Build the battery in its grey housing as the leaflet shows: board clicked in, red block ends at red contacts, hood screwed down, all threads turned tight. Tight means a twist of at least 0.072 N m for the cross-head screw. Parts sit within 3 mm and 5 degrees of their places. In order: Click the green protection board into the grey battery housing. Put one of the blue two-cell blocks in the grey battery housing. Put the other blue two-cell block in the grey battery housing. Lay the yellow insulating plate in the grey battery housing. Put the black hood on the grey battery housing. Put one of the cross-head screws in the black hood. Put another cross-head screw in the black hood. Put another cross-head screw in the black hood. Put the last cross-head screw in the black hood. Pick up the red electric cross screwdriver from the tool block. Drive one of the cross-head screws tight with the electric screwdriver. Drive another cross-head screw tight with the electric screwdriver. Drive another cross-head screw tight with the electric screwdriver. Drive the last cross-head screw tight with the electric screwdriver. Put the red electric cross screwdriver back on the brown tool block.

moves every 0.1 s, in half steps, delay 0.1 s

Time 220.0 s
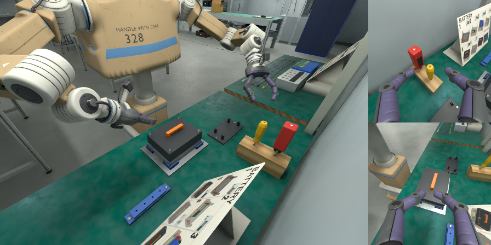C540 R468584357540564566586500448015t500484646i500516646e390535332 L574578382511556418401499486062t500540646i500461646e561552495

L524486451495462498500e470530439
L525488454495464496500e459538434
L525490452495462496500e456534432
L523492453495462496500e463516436
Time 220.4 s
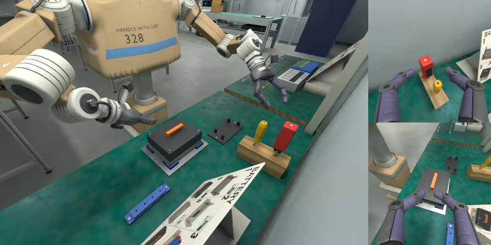C540 R468584357540564566586500448015t500484646i500516646e390536332 L580576371534552422408499460062t500540646i500461646e555558482

L524496451495462496500
L523500453495462496500
L520512459496462494500
L518520464496464494500
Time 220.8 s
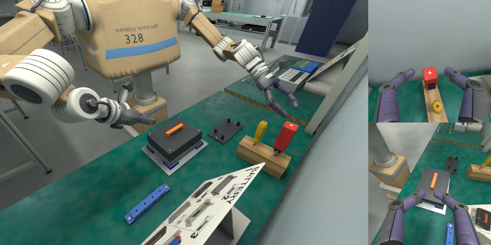C540 R468584357540564566586500448015t500484646i500516646e390536332 L586576360555550433423499436062t500540646i500461646e549558469

L513522481496476494500
L503520497498488495500
L500512504
hold
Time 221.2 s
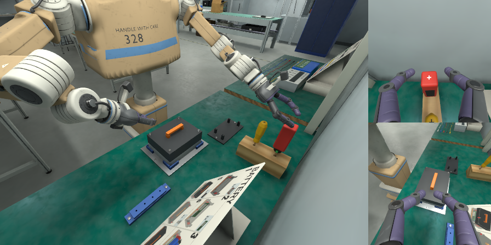C540 R468584357540564566586500448015t500484646i500516646e390536332 L588581356566547442434500425062t500540646i500461646e544555459

L500498504500500500500
L499496502
hold
hold
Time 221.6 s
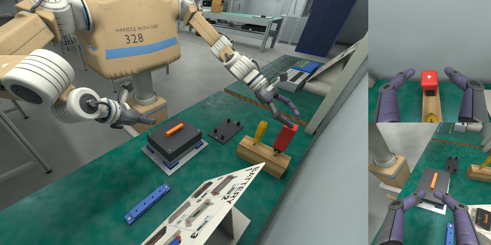C540 R468584357540564566586500448015t500484646i500516646e390536332 L588582356566547442434500425062t500540646i500461646e544555459

hold
hold
hold
L501496507
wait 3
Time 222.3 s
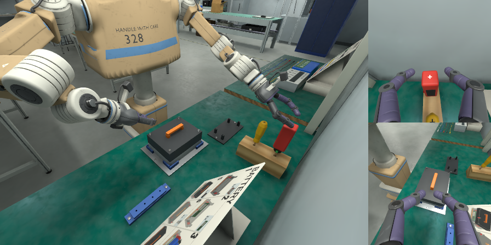C540 R468584357540564566586500448015t500484646i500516646e390536332 L589582357566547442434500425062t500540646i500461646e544555459

L500500504
L502504505
L501506507500498500500
L499506506
L498510504
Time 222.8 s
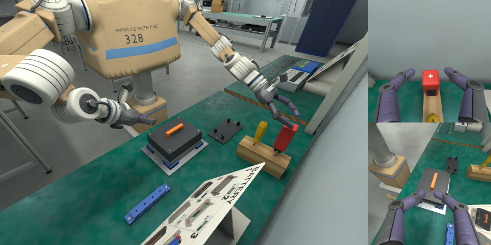C540 R468584357540564566586500448015t500484646i500516646e390536332 L589583357567547442434500425062t500540646i500461646e544555459

L500514504
L500520504
L500526504
L498528504
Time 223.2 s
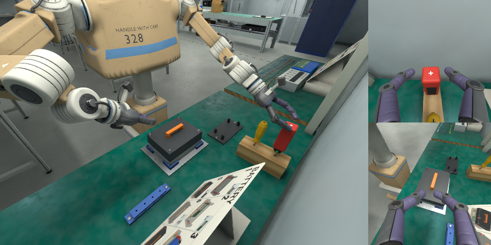C540 R468584357540564566586500448015t500484646i500516646e390536332 L589587357567547442435500424062t500540646i500461646e543556459

L500526504t500495500i500505500
L500520504
L498516504t500495500i500505500
L498508504t500495500i500505500
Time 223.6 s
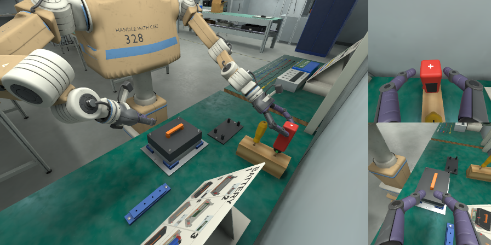C540 R468584357540564566586500448015t500484646i500516646e390536332 L589592357567547442435500424058t500537646i500463646e541558459

Lt500495500i500505500
L500496504t500495500i500505500
Lt500495500i500505500
Lt500495500i500505500
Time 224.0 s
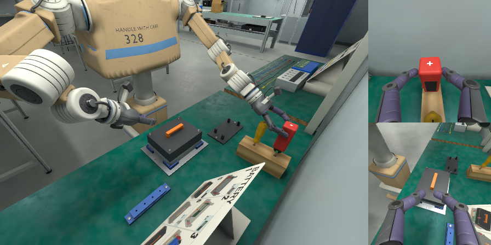C540 R468584357540564566586500448015t500484646i500516646e390536332 L589594357567547442434500424045t500531646i500469646e541558458

Lt500501500i500505500
Lt500499500i500500501
Lt500488497i500516496
Lt500476492i500531488
Lt500469487i500542479
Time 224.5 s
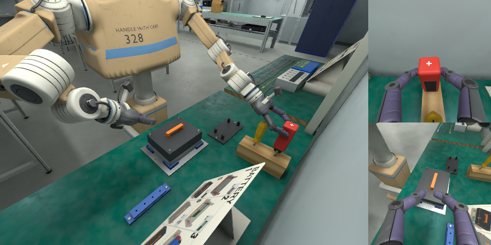C540 R468584357540564566586500448015t500484646i500516646e390536332 L589594357567547442434500424038t500528646i500473647e541558458

R499496506 Li500541479
Lt500469487i500542478
Lt500470487
hold
L500490504
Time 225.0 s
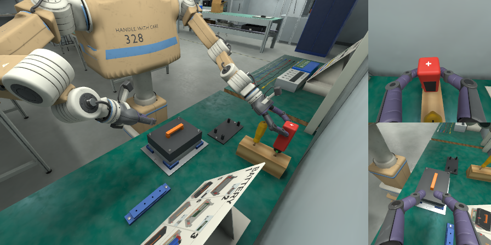C540 R468584357540564566586500448015t500484646i500516646e390536332 L589594357567547442434500424035t500526645i500474646e541558458

L500480504
L500464504
L498452505
L498444504
